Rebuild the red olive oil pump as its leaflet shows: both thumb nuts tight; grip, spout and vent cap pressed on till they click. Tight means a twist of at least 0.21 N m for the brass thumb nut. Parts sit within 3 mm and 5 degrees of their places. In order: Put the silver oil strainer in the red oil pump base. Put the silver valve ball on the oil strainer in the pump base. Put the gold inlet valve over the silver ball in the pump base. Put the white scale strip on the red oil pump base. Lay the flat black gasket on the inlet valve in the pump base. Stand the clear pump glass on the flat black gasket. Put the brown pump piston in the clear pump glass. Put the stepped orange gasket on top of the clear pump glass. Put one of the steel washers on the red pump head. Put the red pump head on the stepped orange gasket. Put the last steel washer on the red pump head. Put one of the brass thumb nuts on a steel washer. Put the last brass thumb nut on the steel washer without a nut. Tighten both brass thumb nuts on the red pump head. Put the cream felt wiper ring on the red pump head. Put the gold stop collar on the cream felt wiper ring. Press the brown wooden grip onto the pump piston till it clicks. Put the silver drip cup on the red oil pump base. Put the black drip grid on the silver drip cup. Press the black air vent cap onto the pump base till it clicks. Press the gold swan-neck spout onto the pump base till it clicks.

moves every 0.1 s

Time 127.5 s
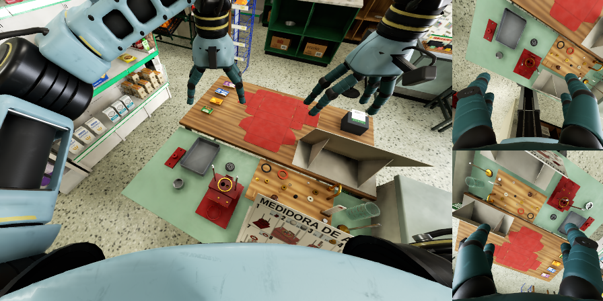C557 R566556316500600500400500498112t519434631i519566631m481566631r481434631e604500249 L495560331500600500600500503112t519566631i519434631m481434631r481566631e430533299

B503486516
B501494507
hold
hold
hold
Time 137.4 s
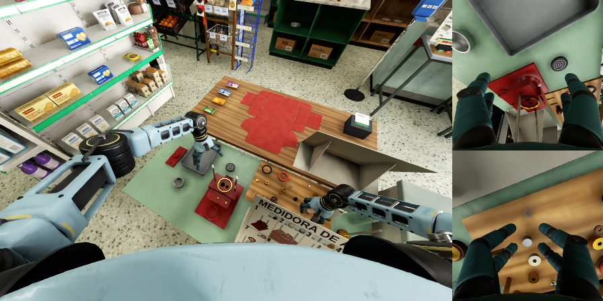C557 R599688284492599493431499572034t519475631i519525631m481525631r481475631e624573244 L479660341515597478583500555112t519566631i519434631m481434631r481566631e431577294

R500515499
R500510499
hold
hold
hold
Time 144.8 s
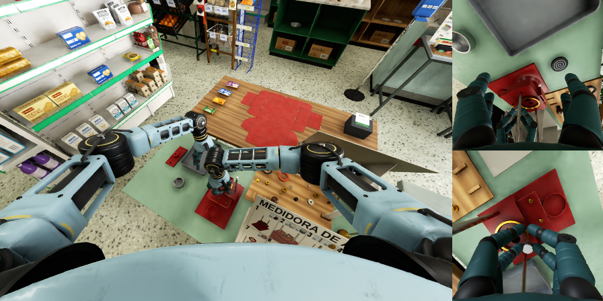C557 R496665307505599491417499444001t519490629i519507628m481516631r481485631e563585294 L480659341515597478583500555112t519566631i519434631m481434631r481566631e431577294

R516503511
hold
hold
R501500499
hold
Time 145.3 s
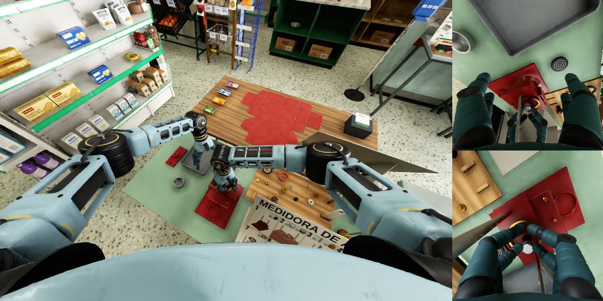C557 R500666310505599491417500444001t519490629i519507628m481516631r481485631e566584294 L480659341515597478583500555112t519566631i519434631m481434631r481566631e431577294

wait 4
R501500499
hold
hold
hold
R501503498
R501507498
R501510498
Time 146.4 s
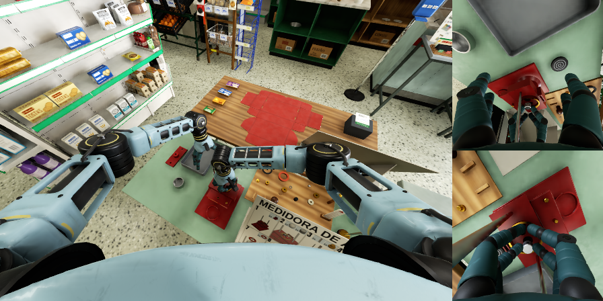C557 R501668310505599491417500444001t519490629i519507628m481516631r481485631e566585293 L480659341515597478583500555112t519566631i519434631m481434631r481566631e431577294

R501510498
hold
hold
R500500499
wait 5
R499500499
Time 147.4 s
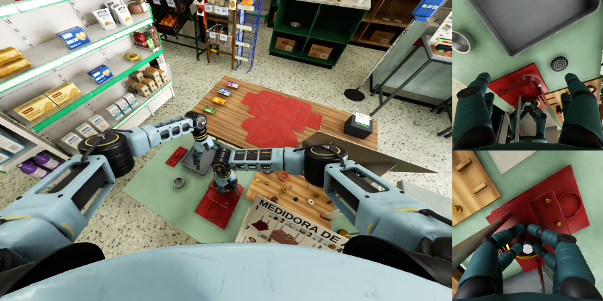C557 R501671310505599491417500444001t519490629i519507628m481516631r481485631e565586293 L480659341515597478583500555112t519566631i519434631m481434631r481566631e431577294

hold
hold
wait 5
Rt500499500i500501500m500492497r500508497
Rt500496501i500505502m500497499r500503499
Rt500493502i500510503m500502500r500498500
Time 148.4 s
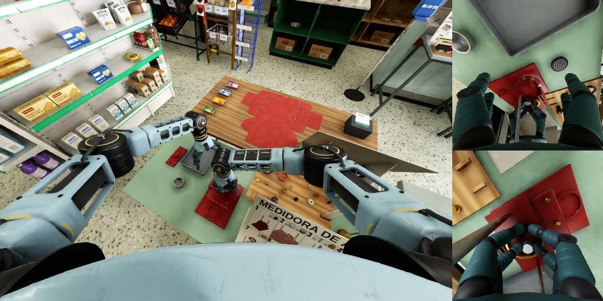C557 R501671310505599491417500444006t519488630i519509629m481516631r481484631e565586293 L480659341515597478583500555112t519566631i519434631m481434631r481566631e431577294

Rt500492502i500511503m500503500r500496500
Rm500503500
Rt500495501
hold
hold
Rt500497500
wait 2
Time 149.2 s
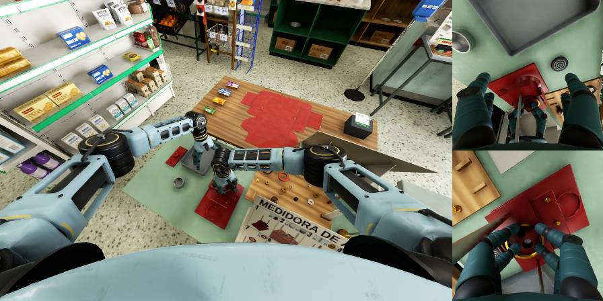C557 R501671310505599491417500444023t519480631i519519631m481519631r481481631e565586293 L480659341515597478583500555112t519566631i519434631m481434631r481566631e431577294

hold
R498492497t500496501i500502500m500503501r500498500
R494484494m500504501
R483482486t500499500m500503500
R473484479t500501500m500501500
R472478478500496500500t500502500
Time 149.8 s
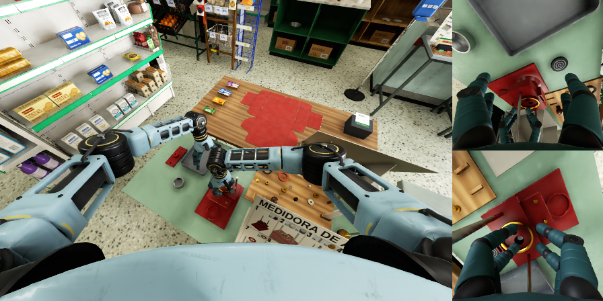C557 R495665306505600492417500444027t519477631i519521631m481522631r481479631e563585293 L480659341515597478583500555112t519566631i519434631m481434631r481566631e431577294

R479468482501492500500
R492454492501487501500
R504445499501483501500
R515439505501481501500
R522439506501480501500e525466512
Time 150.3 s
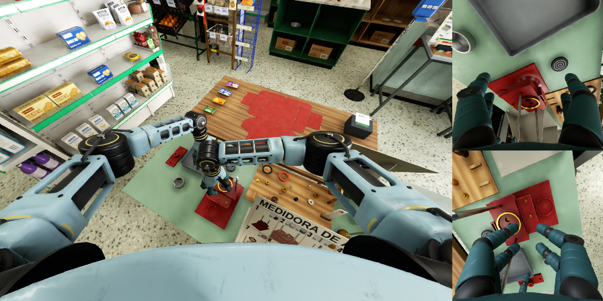C557 R492648302505600494427500431026t519479631i519521631m481522631r481479631e565577298 L480659341515597478583500555112t519566631i519434631m481434631r481566631e431577294

R529443507501480501500
R536448507501480501500
R545457506501480501500
R554467505501480501500
R561482504500480501500
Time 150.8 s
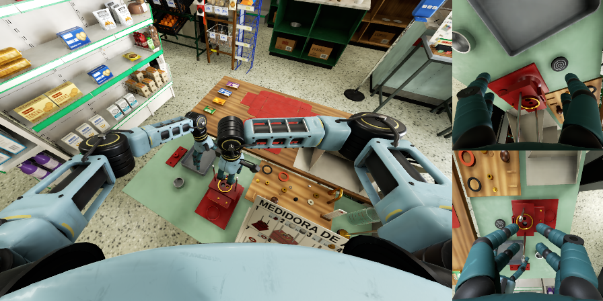C557 R509624306503600499454501411026t519479631i519521631m481522631r481479631e583565298 L480660341515597478583500555112t519566631i519434631m481434631r481566631e432577294

R564494502500480501500
R564507500500480501500
R563516499500480501500
R561523498500480501500
R559528497500480501500
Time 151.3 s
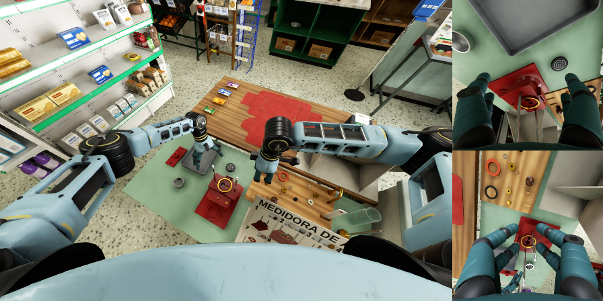C557 R536627307500600500484500401026t519479631i519521631m481522631r481479631e608561283 L479660341515597478583500555112t519566631i519434631m481434631r481566631e431577294

R556531497500481501500
R554534497500481502500
R552536498500481502500
R552538498501480502500
R550540498501480501500
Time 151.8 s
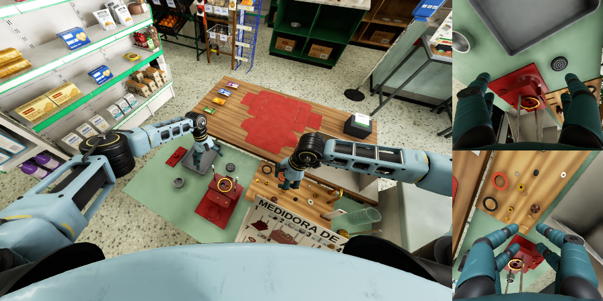C557 R558641306497600499511500401026t519479631i519521631m481522631r481479631e621561265 L479660341515597478583500555112t519566631i519434631m481434631r481566631e431577294

R549541498500480501500
R548541500500480501500
R548542502500480502500
R547542503500480502500
R547543504500481502500e496507507
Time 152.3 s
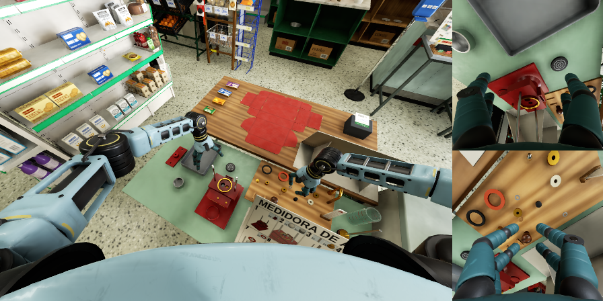C557 R583662307494600497544500410026t519479631i519521631m481522631r481479631e623562259 L479660341515597479583500555112t519566631i519434631m481434631r481566631e431577294

R546542507500481501500e493510512
R545541511500481501500
R543539515500485501500
R540536517500489500500
R532529517
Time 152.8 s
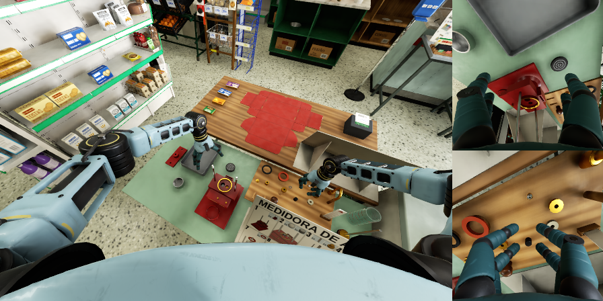C557 R603681312492600494565500424026t519479631i519521631m481522631r481479631e619569265 L479660341515597479583500555112t519566631i519434631m481434631r481566631e431577294

R523520514
R512511509
hold
hold
R498499499501500500500
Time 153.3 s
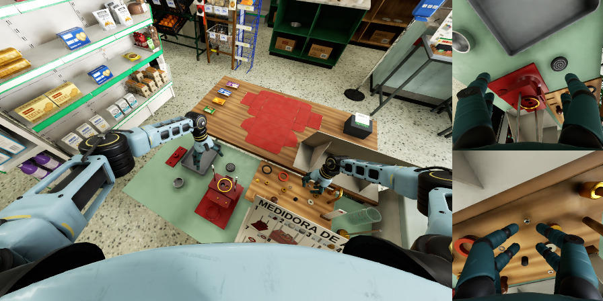C557 R610687316493600494567500426026t519479631i519521631m481522631r481479631e615574269 L479660341515597479583500555112t519566631i519434631m481434631r481566631e431577294

hold
R499499499
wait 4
R498499499
hold
hold
hold
R499504499
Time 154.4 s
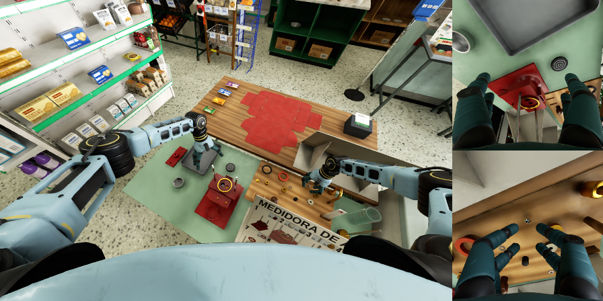C557 R609687316493600494567501426026t519479631i519521631m481522631r481479631e615574269 L479660341515597478583500555112t519566631i519434631m481434631r481566631e431577294

R499510499
R499514499
R499514499
R498509499
R499504499
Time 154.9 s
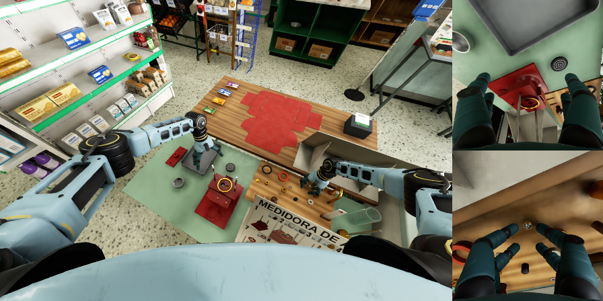C557 R609692316493600494567500426026t519479631i519521631m481522631r481479631e612578270 L479660341515597478583500555112t519566631i519434631m481434631r481566631e431577294

hold
hold
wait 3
Rt500506500i500494500m500494500r500505500
hold
Rt500506500m500494500r500505500
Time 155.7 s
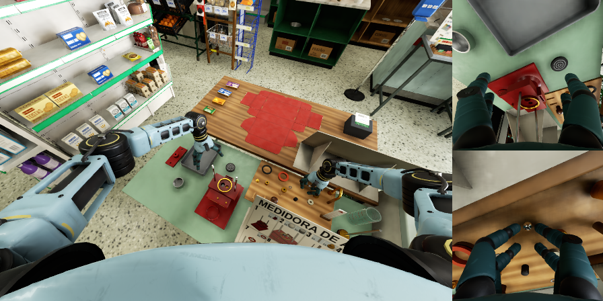C557 R609693316493600494567501426018t519483631i519517631m481518631r481482631e611579270 L479660341515597478583500555112t519566631i519434631m481434631r481566631e431577294

Rt500505500i500494500m500494500r500505500
Rr500505500
Rt500503499i500497499m500497499r500503499
Rt500505498i500492497m500493497r500506498
Rt500506498m500493497r500506498
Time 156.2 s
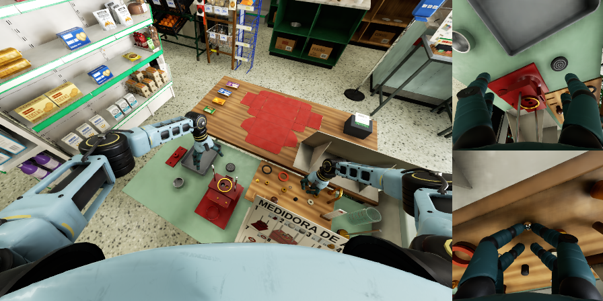C557 R609693316493600494567501426010t519487631i519513631m481511631r481488630e611579270 L479660341515597478583500555112t519566631i519434631m481434631r481566631e431577294

Rt500506498i500491497m500493498r500506498
hold
hold
R498491500t500504499i500493498m500500499r500501500
R496481501i500494498m500501500r500499500
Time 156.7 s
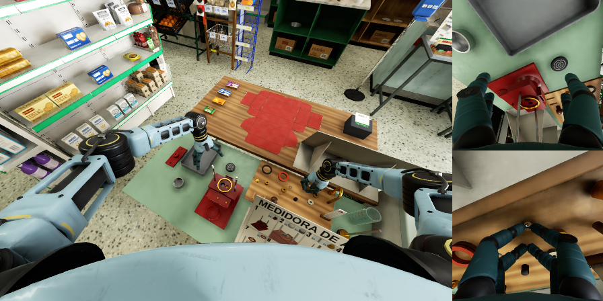C557 R609692316493600494567500426009t519488631i519513631m481506629r481492629e612578270 L479660341515597478583500555112t519566631i519434631m481434631r481566631e431577294

R488470505500501500500t500503499i500495498m500502500
R479462508500503500500m500502501r500498501
R469455509500509500500i500496498m500502501r500498501
R462451508500516500500
R456451505499521500500i500495498
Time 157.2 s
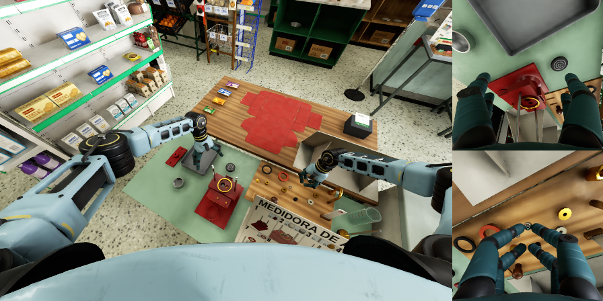C557 R600675320493600496559501420009t519488631i519514631m481508630r481490630e618568268 L479660341515597478583500555112t519566631i519434631m481434631r481566631e431577294

R453453501499523500500
R450455497499523501500i500494498m500499500r500501500
R449457495499524501500
R447459492499524501500
R446461490499524500500e498491508
